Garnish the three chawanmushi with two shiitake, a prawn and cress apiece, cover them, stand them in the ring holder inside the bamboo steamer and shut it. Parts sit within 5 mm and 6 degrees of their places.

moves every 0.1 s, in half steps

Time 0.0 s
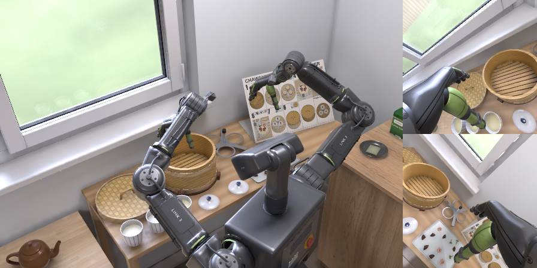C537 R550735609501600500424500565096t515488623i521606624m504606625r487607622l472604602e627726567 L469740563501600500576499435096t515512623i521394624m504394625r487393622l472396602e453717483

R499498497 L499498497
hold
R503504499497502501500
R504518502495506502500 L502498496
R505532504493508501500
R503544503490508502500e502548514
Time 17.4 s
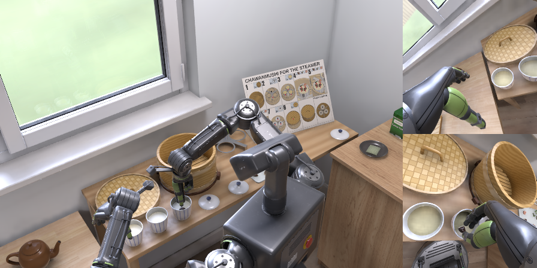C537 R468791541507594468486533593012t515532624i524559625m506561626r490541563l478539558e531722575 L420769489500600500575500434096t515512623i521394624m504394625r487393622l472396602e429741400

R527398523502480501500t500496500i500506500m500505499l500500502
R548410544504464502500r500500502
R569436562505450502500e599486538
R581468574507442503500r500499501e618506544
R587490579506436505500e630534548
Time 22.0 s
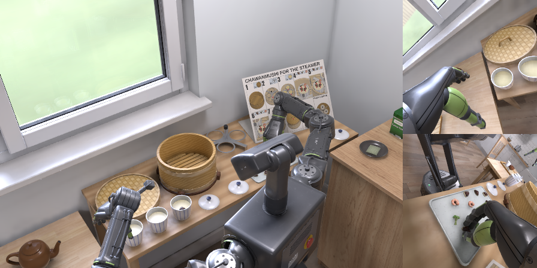C537 R569812630500600500456500410009t515534625i524557626m506559626r490540566l478539559e603752587 L421768489500600500576500434096t515512623i521394624m504394625r487393622l472396602e429741400

Rt500503499i500499500m500499500
Rt500505498m500499499r500500499l501500499
Rr500501498l501500498
Rt500505499
R499498497r500501498l500500498
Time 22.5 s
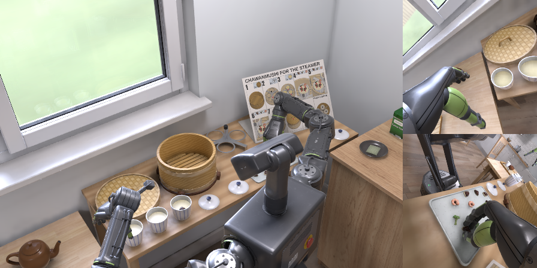C537 R569812630500600500455500410009t515534625i524557626m506559625r490541564l479539558e603752587 L421768490500600500576500434096t515512623i521394624m504394625r487393622l472396602e429741400

R499496497
R500494500
R500488500
R499468497e503484499 Le500502500
R500446496i499498499
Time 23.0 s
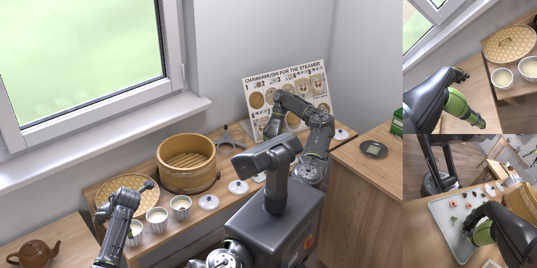C537 R568807630500600500456500410009t515535625i524558626m506559626r490541563l479539557e603751587 L421768490500600500576500434096t515512623i521394624m504394625r487393622l472396602e429741400

R500416496
R496396494
R483398484500496500500
R472412474501494498500e499460497
R457426463501492498500e501454494
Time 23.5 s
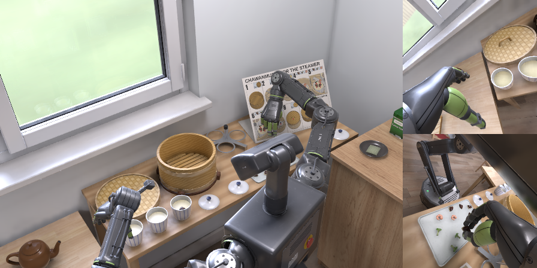C537 R564783627500600501458501409009t515535625i524558625m506559626r490541563l479539557e604743586 L421768490500600500575500434096t515512623i521394624m504394625r487393622l472396602e429741400

R437438445500490500500e499470497
R421456432498486499500e494484499
R413474426498484499500e485488504
R409486424499484502500e477486507
R407492423499484502500e470484508
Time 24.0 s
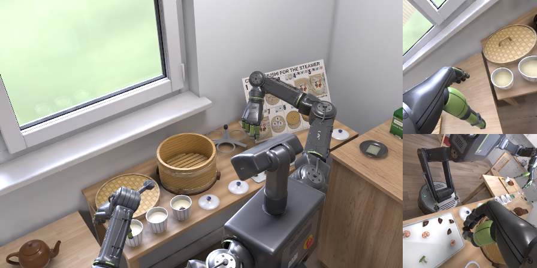C537 R542774608501600501471501404009t515535625i524558625m506559626r490541563l479539557e602737586 L421769490500600500576500434096t515512623i521394624m504394625r487393622l472396602e429741400

R407492423499484502500e457482512
R408492421497482501500e449480512
R408492421497482501500e440478510
R407492423499484502500
R407492423499484502500
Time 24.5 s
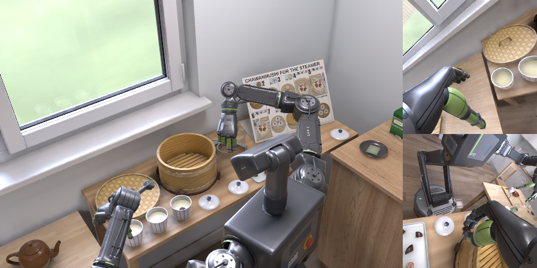C537 R516772587501600500487500401009t515535625i524558625m506560626r490541563l479539557e587731589 L421768490500600500576500434096t515512623i521394624m504394625r487393622l472396602e429741400

R408492421499484502500e420478503
R410492422499484502500e416476497
R410492422499484502500e409480492
R409492424499484502500e403484487
R411492425499484502500e402486480
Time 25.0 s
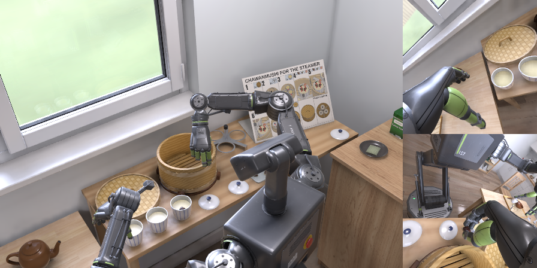C537 R491771566501600500503500400009t515535625i524558625m506560626r490541563l479539557e562725588 L421768489500600500576500434096t515512623i521394624m504394625r487393622l472396602e429741400

R412492423499484502500e399490472
R411492425499484502500e394506468
R411492425499484502500e393514460
R413492426499484502500e392510447
R413492426502484501500
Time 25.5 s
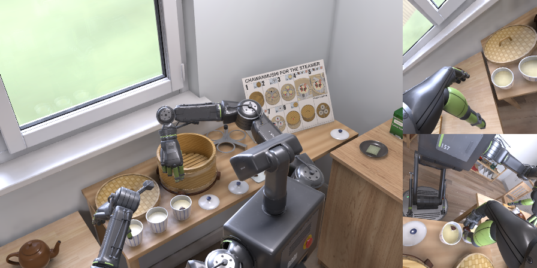C537 R465769545501600500518500402009t515535625i524558625m506560626r490541563l479539557e533726577 L420769489500600500576500434096t515512623i521394624m504394625r487393622l472396602e429741400

R413496426502484501500
R417508427499484502500
R419530431499484502500e403546404
R433556444501488503500e419554411
R455584460499492502500
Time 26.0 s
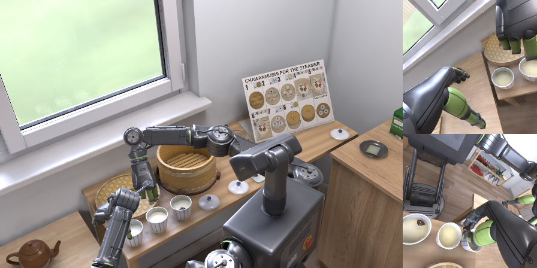C537 R443778527501600500532500405009t515535625i524558625m506560626r490541563l479539557e506735553 L420769489500600500576500434096t515512623i521394624m504394625r487393622l472396602e429741400

R477590479501494503500
R493574492
R500548500502500501500
R502520501
hold
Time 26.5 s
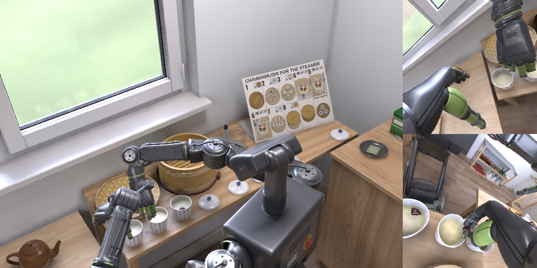C537 R441792525500600501533500406009t515535625i524558625m506560626r490541563l479539557e502745548 L420768489500600500575500434096t515512623i521394624m504394625r487393622l472396602e429741400

hold
hold
hold
R504498500
R506498501
R507498503
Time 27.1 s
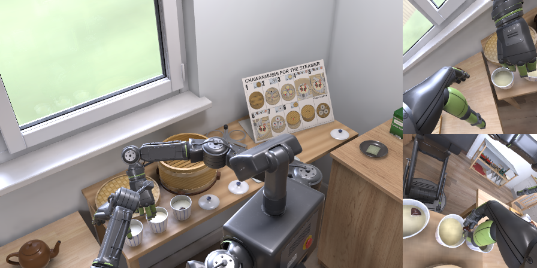C537 R441792525500600501533501406009t515535625i524558625m506560626r490541563l479539557e503745549 L420768489500600500576500434096t515512623i521394624m504394625r487393622l472396602e429741400

hold
hold
hold
R513502515
R524506529497498501500
R524514530
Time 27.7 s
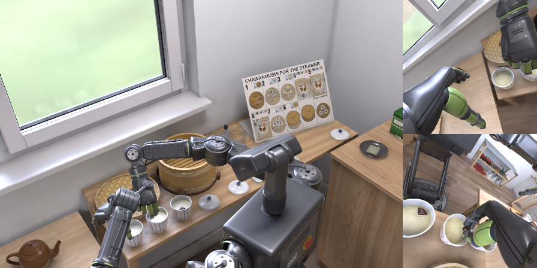C537 R443793529500600500534500406009t515535625i524558625m506560626r490541563l479539557e505745554 L420769489500600500576500434096t515512623i521394624m504394625r487393622l472396602e429741400

R517524521500498500500
R510528511504498502500
R505524502507500503500
R503512499515500507500
R503502499524500511500
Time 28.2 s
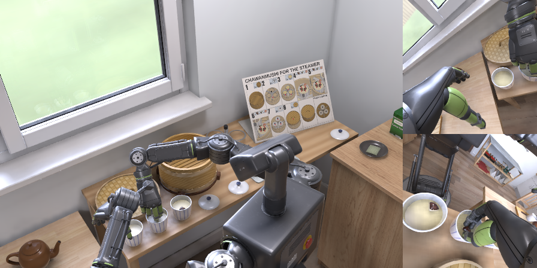C537 R445800532497600506535506406009t515535625i524558625m506560626r490541563l479539557e508747558 L420769489500600500576500434096t515512623i521394624m504394625r487393622l472396602e429741400

R504496500525500513500
R504496500525500513500
R502496501524500511500
R502498501520500509500
R503498499513500506500
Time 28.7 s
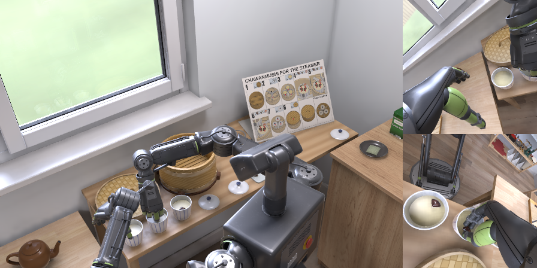C537 R445799533487595528533531411008t515535625i524558625m506560626r490541563l479539557e510741561 L420768489500600500575500434096t515512623i521394624m504394625r487393622l472396602e429741400

Rt500502500i500499500
R503496499t500501500m500499500
R503496497t500499500i500501500m500501500
Rt500498500i500502500m500502500
hold
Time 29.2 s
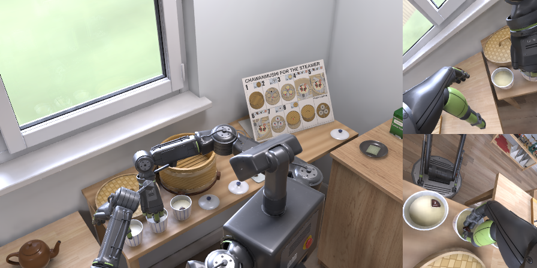C537 R445799532486594530533533411010t515534625i524559625m506561626r490541563l479539557e511740561 L420768489500600500575500434096t515512623i521394624m504394625r487393622l472396602e429741400

Rm500501500
R502494501m500499500r500500501l500500501
R502474501
R504448502500502500500
R514422508498514499500r500500501l500500501
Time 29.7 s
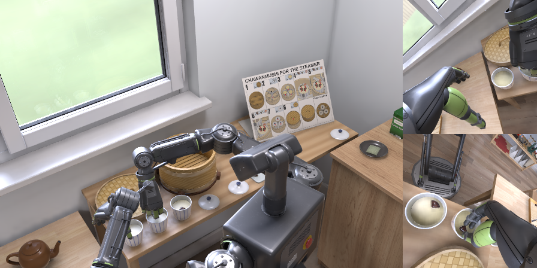C537 R445793532486594530532533411012t515533625i524560626m506560626r490541564l479539558e511738561 L420769489500600500575500434096t515512623i521394624m504394625r487393622l472396602e429741400

R524406520496530498500r500499502l500500501e530452520
R537418534494548499500l500500501e548452539
R547444546492562499500l500500501e565466556
R552468550490568498500e576480560
R552482550491570500500e581486558
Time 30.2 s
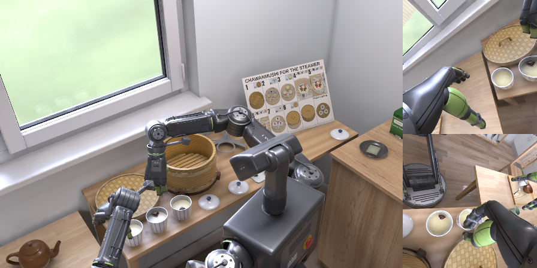C537 R455776542501596527488527405012t515533625i524560626m506560626r490540566l478539559e526727573 L421768489500600500575500434096t515512623i521394624m504394625r487393622l472396602e429741400

R552488550491570500500e588486553
R553490548490568502500
R553490548492570503500
R554490551492570503500
R554490551493568506500e597486524
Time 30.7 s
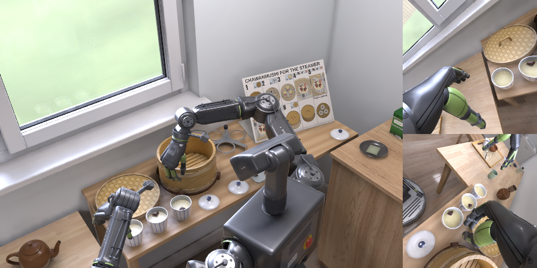C537 R470774555512598514430519431012t515533625i524560626m506560626r490540566l478539559e551725585 L420768489500600500576500434096t515512623i521394624m504394625r487393622l472396602e429741399

R554490551495568506500e596484515
R555490549495570506500e594488510
R555490549497570507500e591490504
R555490549499570508500e587492497
R555490549499568508500e579498494
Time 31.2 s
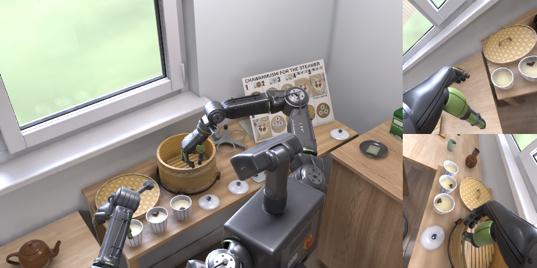C537 R485771569510599503401510489012t515533625i524560626m506560626r490540566l478539559e577721587 L421768489500600500576500434096t515512623i521394624m504394625r487393622l472396602e429741400

R556490547499568508500e572500491
R554490546500570509500
R552490545501568507500
R551492543502564505500
R542494534505552504500
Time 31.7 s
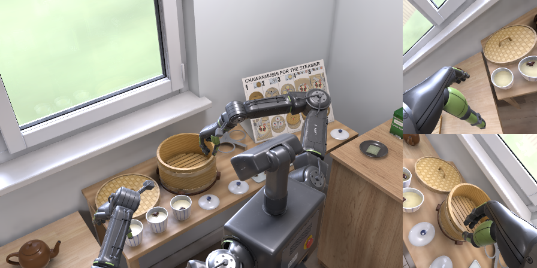C537 R499769581501600499414502551012t515533625i524560626m506560626r490540566l478539559e595723585 L421768489500600500575500434096t515512623i521394624m504394625r487393622l472396602e429741400

R529494524503538503500
R515496511502520501500
R505498502
hold
hold
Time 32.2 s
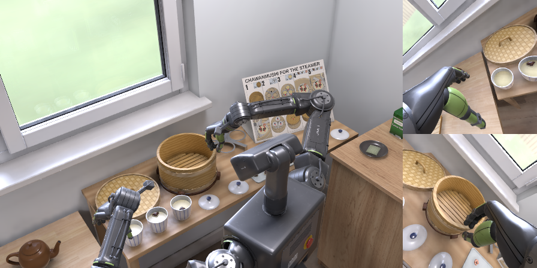C537 R502769585500600500424500565012t515533625i524560626m506560626r490540566l478539559e597724584 L421768489500600500576500434096t515512623i521394624m504394625r487393622l472396602e429741400

hold
R501498498
R499500497
hold
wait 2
B500496497
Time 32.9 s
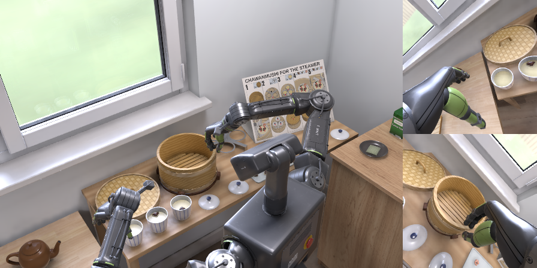C537 R502769585500600500424500565012t515533625i524560626m506560626r490540566l478539559e597724584 L421768490500600500575500434096t515512623i521394624m504394625r487393622l472396602e429741400

B501485489
B503471479
B504458470
B504450464
B504448463
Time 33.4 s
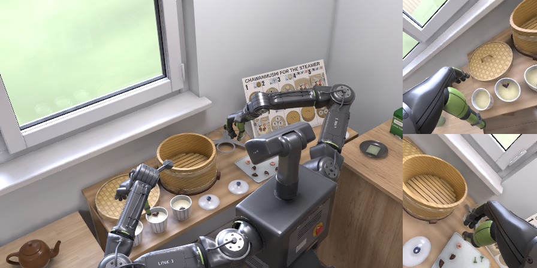C537 R527769605500600500431500573012t515533625i524560626m506560626r490540566l478539559e618724593 L437768519500600500568500427096t515512623i521394624m504394625r487393622l472396602e434741425

B504453467
R496494489 B503463473
B502476482
hold
hold
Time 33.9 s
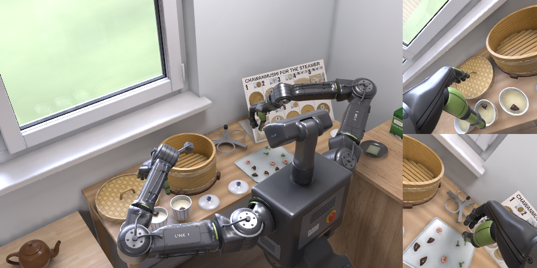C537 R546769617500600500436500577012t515533625i524560626m506560626r490540566l478539559e638723601 L449768538500600500563500422096t515512623i521394624m504394625r487393622l472396602e442741447

hold
hold
hold
hold
hold
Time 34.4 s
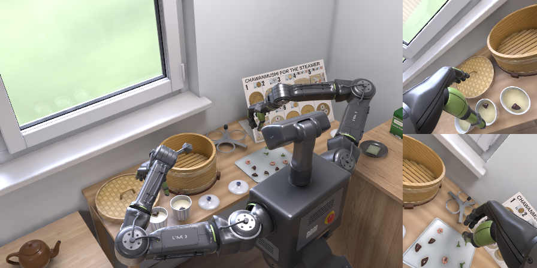C537 R545769617500600500436500577012t515533625i524560626m506560626r490540566l478539559e638724600 L449768537500600500563500422096t515512623i521394624m504394625r487393622l472396602e442741447

hold
R500498496500498500500 L495498496
R504502491500486500500t500495500i500506500m500505500 L476498489500496500500
R508506486500470500500 L454498479500494500500
R512512479500454500500 L424500468500490500500
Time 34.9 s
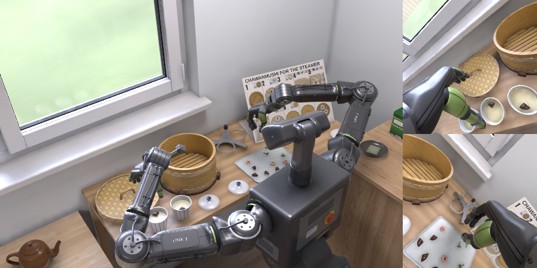C537 R546770615500600500425500566020t515529625i524565626m506565626r490540566l478539559e640726600 L441768534501600500566500425096t515512623i521394624m504394625r487393622l472396602e442742444

R513518471500440500500i500501500 L402500460500486500500
R515524467500434500500 L391498455500484500500
R515526467501432503500 L394500457499486502500
R517532468499430502500e521528492 L415500464501488503500
R517538468500430500500 L441498476501492503500
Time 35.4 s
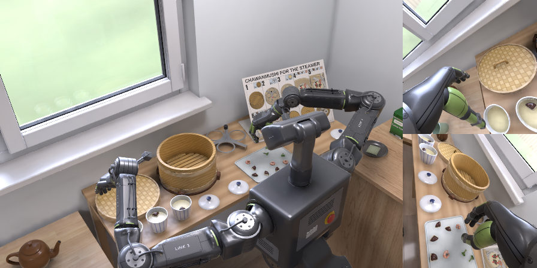C537 R550778606500600500400500508022t515528625i524565626m506565626r490540566l478539559e648736598 L414769523500600500575500434096t515512623i521394624m504394625r487393622l472396602e445745436

R517548468500430500500 L469498486499496502500
R516560470500430500500 L493498497500498500500
R514580473500438500500
R512594479500450500500
R508582486500470500500e489512510
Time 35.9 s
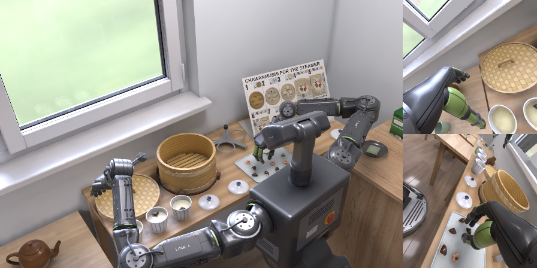C537 R553799599500600500411500454022t515528625i524565626m506565626r490540566l478539559e647742600 L412769522500600500576500435096t515512623i521394624m504394625r487393622l472396602e445745435

R504558495e493504506
R501530498
R501508498
hold
hold
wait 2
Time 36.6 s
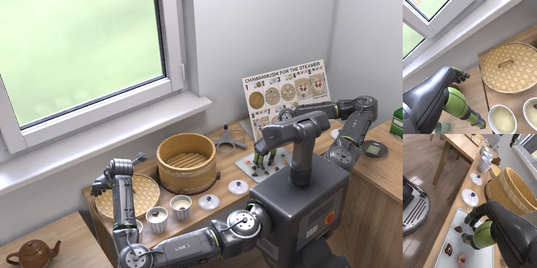C537 R553805598500600500412500453022t515528625i524565626m506565626r490540566l478539559e646743601 L412769522500600500576500435096t515512623i521394624m504394625r487393622l472396602e445745435

R501498503 L502498501
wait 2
R501498498
hold
R502500496
R503514488
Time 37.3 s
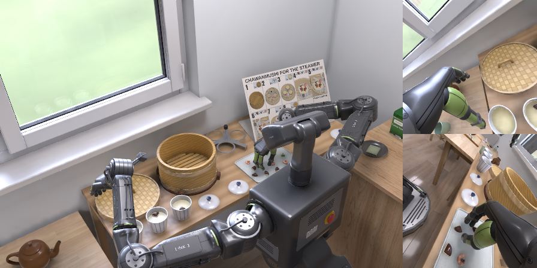C537 R553805598500600500412500453022t515528625i524565626m506565626r490540566l478539559e646743601 L412769523500600500576500434096t515512623i521394624m504394625r487393622l472396602e445745436

R506528481501502503500
R507532485
R503528493500502500500t500507500i500494500m500494500
R502518496
Rt500507500i500494500m500494500
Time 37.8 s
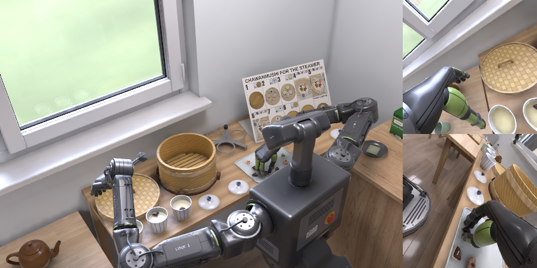C537 R554812595500600500411500454013t515532625i524560626m506560626r490540566l478539559e646745601 L412769523500600500576500434096t515512623i521394624m504394625r487393622l472396602e445745436

Rt500508499i500494500m500494499
Rt500508499i500494500m500494500
Rt500504499i500494500m500499500
Rt500506498i499498499m500498498
Rt500507498m500498498r500501499l501500499
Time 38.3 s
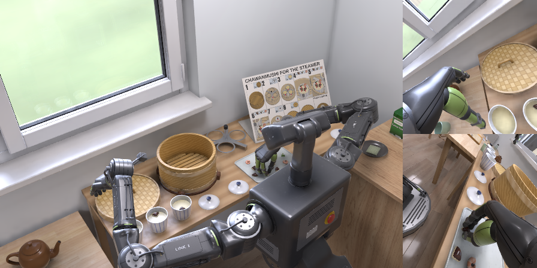C537 R554812595500600500411500454009t515533625i524555626m507558626r490540566l478539559e646745601 L412769522500600500576500434096t515512623i521394624m504394625r487393622l472396602e445745436

Rr500501498l501500498 L502498501
hold
Rr500500498
R500500500
R500498500
R500496500
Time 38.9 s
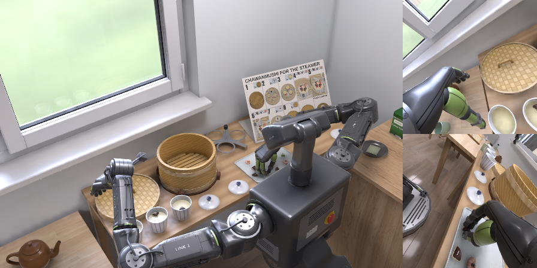C537 R554812595500600500411500454008t515534625i524557626m507559626r491541563l479539557e646745601 L412769523500600500576500435096t515512623i521394624m504394625r487393622l472396602e445745436

R503490499
R503470499
R499448497
R488422492
R476406485500502500500e489466504
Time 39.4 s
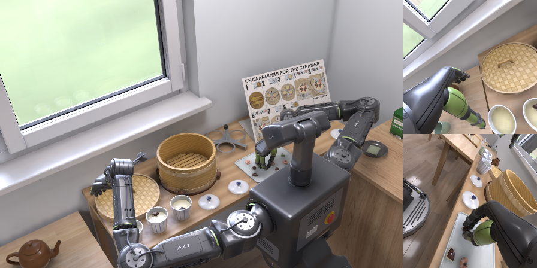C537 R553801595500600500411500454008t515534625i524557626m507559626r491541563l479539557e647743600 L412769523500600500576500434096t515512623i521394624m504394625r487393622l472396602e445745436

R452410474500506500500e465452515
R431428462500510500500e439444523
R414454452500510500500e418440527
R403474448500512500500e401440525
R401486447499512502500e393444518
